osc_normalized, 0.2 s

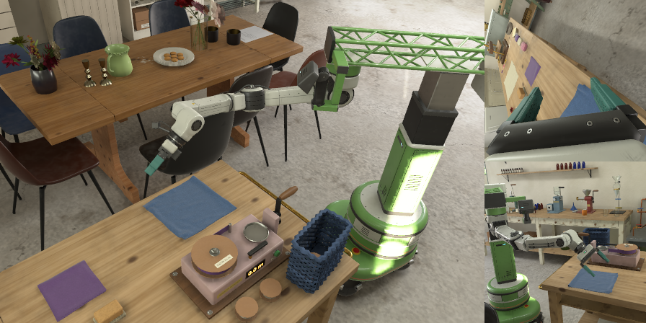R 1036 455 1008, 58 51 -64, 11 -82 -55, 94. Camera 712 1565 1966, 0 -78 -63, -100 -5 5

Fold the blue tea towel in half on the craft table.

done
